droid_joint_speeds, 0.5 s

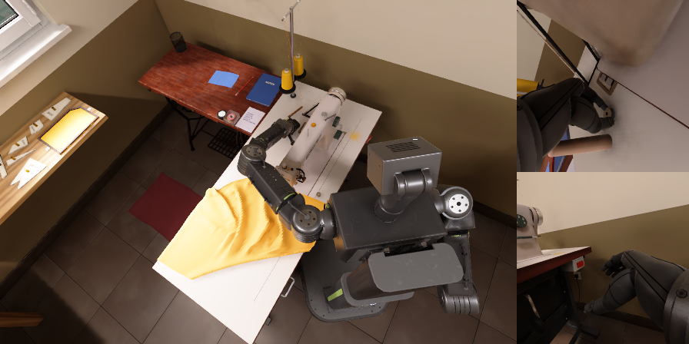R joints -60 -2 16 124 -39 20 100, 251 -252 735, 70 49 -53, 70 -62 36, 64, tips 13 1 105, 17 78 105, 3 77 106, -11 78 102, -23 79 90. L joints 87 33 -118 73 84 -21 -11, 650 157 772, 25 17 -95, -58 81 -1, 7, tips 12 -25 104, 13 -51 106, 6 -37 55, -8 -34 50, -18 -34 45. Torso joints 647. Base. Camera -173 287 1945, 47 5 -88, -13 -98 -12

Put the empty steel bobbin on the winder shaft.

[0.00, 0.00, 0.00, 0.00, 0.00, 0.00, 0.00, 0.21, 0.000, 0.000, 0.000, 0.000, 0.000, 0.000, 0.000, 0.000, 0.000, 0.000, 0.000, 0.000, 0.000, 0.000, 0.000, 0.31, 0.20, 0.20, 0.22, 0.49, -0.39, -0.41, 1.00, 0.000, 0.008, 0.003, -0.003, -0.008, 0.002, 0.000, 0.000, 0.003, 0.000, -0.002, 0.002, -0.001, 0.000, 0.004, 0.000, 0.000, 0.000, 0.000]
